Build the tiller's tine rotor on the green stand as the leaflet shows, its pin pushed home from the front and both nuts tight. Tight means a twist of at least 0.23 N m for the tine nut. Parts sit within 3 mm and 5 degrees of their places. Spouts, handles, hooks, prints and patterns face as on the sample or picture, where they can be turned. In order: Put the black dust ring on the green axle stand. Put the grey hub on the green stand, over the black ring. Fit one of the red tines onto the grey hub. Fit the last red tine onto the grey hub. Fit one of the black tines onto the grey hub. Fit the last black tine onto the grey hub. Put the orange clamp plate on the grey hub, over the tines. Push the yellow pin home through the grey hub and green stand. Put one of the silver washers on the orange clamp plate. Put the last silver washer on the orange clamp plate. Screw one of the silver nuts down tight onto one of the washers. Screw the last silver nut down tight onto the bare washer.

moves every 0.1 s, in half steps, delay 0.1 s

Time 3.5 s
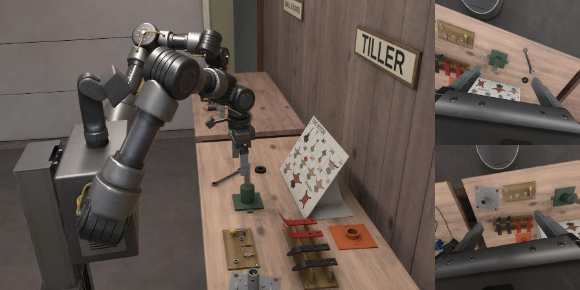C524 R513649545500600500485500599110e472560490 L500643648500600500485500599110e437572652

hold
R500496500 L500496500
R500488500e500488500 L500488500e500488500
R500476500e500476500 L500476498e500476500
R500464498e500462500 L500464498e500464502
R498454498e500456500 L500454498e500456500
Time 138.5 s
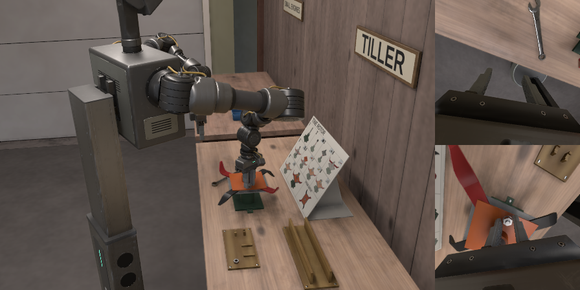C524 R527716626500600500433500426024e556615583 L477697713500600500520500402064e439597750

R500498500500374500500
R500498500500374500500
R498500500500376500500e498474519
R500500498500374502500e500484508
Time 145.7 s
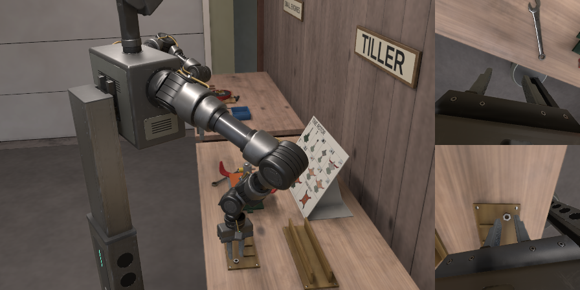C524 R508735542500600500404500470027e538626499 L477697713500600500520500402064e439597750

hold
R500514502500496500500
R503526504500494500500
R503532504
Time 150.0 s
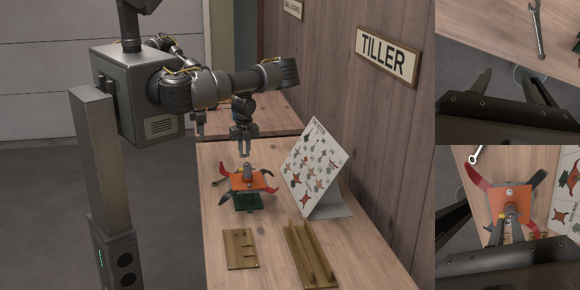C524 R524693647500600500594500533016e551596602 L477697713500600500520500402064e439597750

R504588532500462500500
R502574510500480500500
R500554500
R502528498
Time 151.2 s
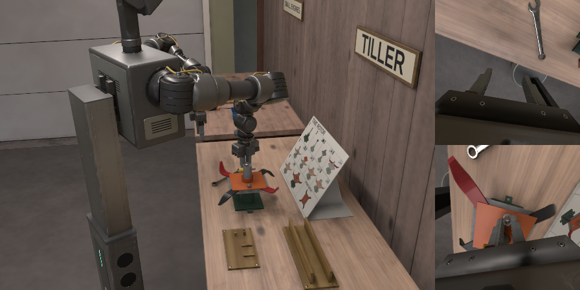C524 R525713653500600500584500554016e546608607 L477697713500600500520500402064e439597750

R500514500
hold
hold
R500502500500550500500
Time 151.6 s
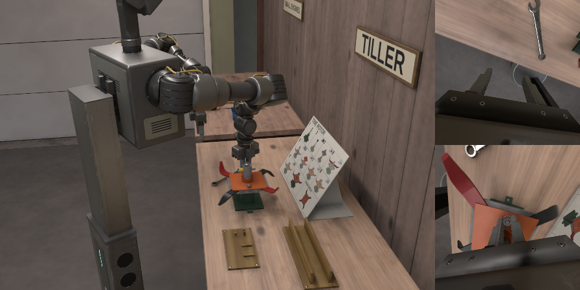C524 R525715653500600500584500554016e545610607 L477697713500600500520500402064e439597750

R500502500500598500500
R500502500500624500500
R500502500500624500500
R500502500500624500500
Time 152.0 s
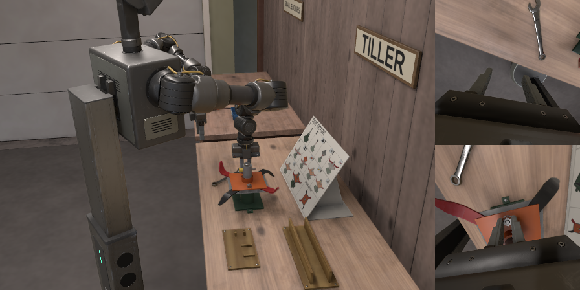C524 R525715653500600500598500483016e546616604 L477697713500600500520500402064e439597750

R500502500500626500500
R500502500500626500500e499518494
R500502500500626500500
R500502500500626498500e500504498
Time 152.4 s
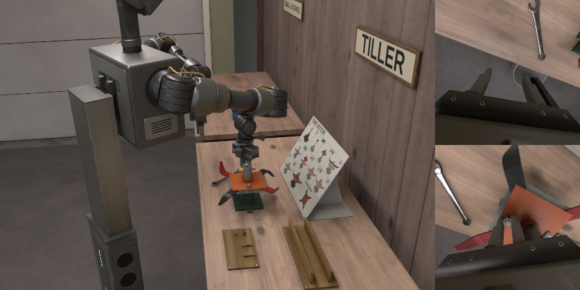C524 R525715653500600500559500419016e546620602 L477697713500600500520500402064e439597750

R500502500500626500500e500500500
R500502500500626500500e500496502
R500502500500624500500e498500502
R500502500500624500500e498504500
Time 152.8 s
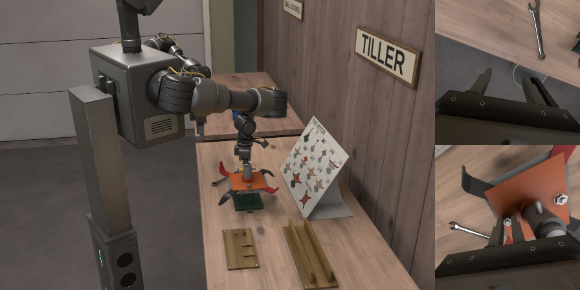C524 R525715653500600500466500406016e546621602 L477697713500600500520500402064e439597750

R500502500500626500500e498500502
R500502500500624500500e500502500
R500502500500624500500e500500500
R500502500500624500500e500500500
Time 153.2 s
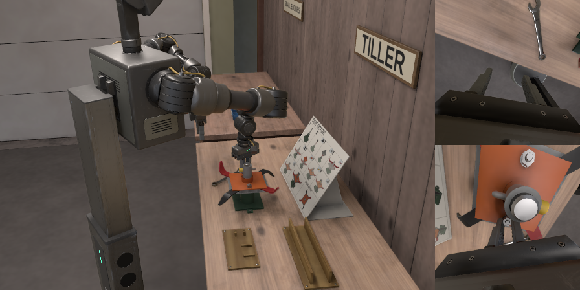C524 R525715653500600500410500456016e546621602 L477697713500600500520500402064e439597750

R500502498500626500500e498502502
R500502498500624500500e500500500
R500502498500620500500e500504498
R500502498500600500500
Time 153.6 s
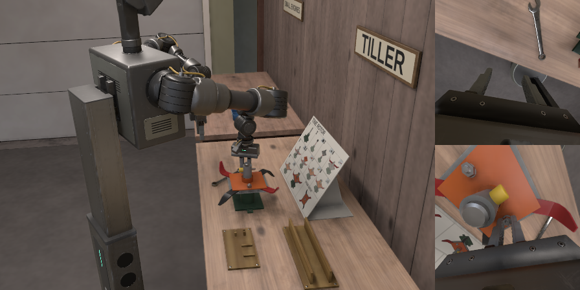C524 R525715653500600500408500540016e546621602 L477697713500600500520500402064e439597750

R500502498500574500510
R500502498500540500508
hold
R500500500
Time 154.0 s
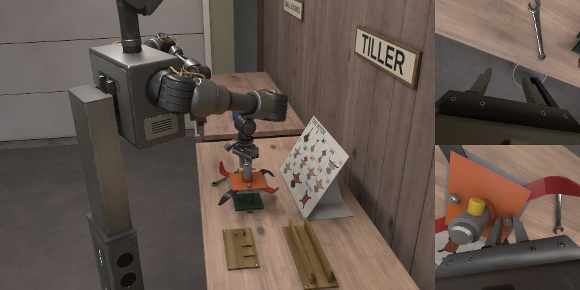C524 R525715653500600500435500576024e545623601 L477697713500600500520500402064e439597750

R500500500500492500500
R498498500500454500500
R500496500500410500500e503472514
R500496500500386500500
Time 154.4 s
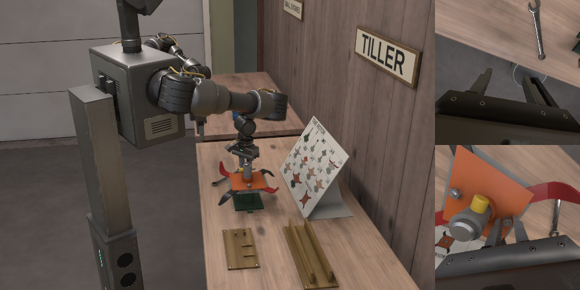C524 R525715653500600500421500561024e545623601 L477697713500600500520500402064e439597750

R500498500500382500500
R500500500500382500500
R500500500500380500500e498466519
R500500500500380500500
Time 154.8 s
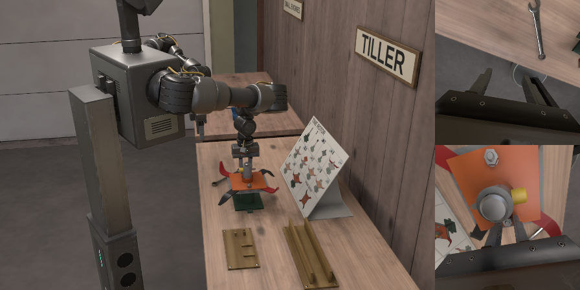C524 R525715653500600500401500484024e546617604 L477697713500600500520500402064e439597750

R498500500500380500500
R500500500500382500500
R500498500500380500500e492466522
R500498500500382500500e493472518
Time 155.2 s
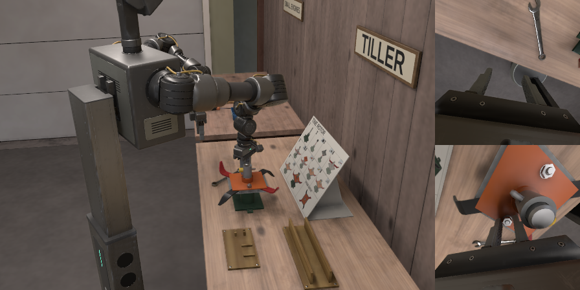C524 R525715653500600500446500416024e545610607 L477697713500600500520500402064e439597750

R500498500500380500500e495482513
R500500498500380500500e502498498
R500500498500380500500e500504500
R500500498500382500500e500502500
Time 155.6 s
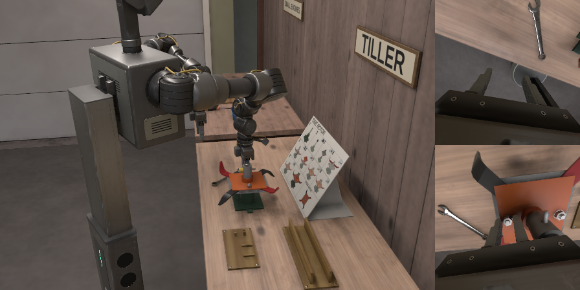C524 R525715653500600500528500404024e544606610 L477697713500600500520500402064e439597750

R500500500500382500500e500500500
R500500500500380500500e500498500
R500500500500380500500e500500500
R500498500500380500500e502500498
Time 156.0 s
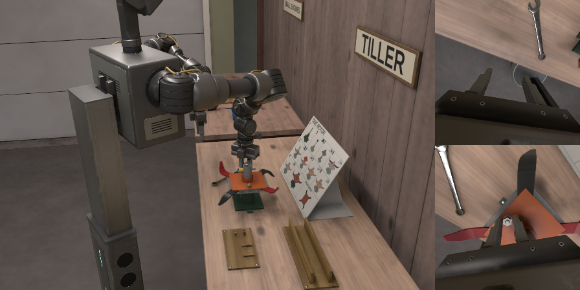C524 R525715653500600500590500456024e544606610 L477697713500600500520500402064e439597750

R500500500500380500500e500500500
R500500500500382500500e500500500
R500500500500382500500e500504500
R498500500500382500500e500502500
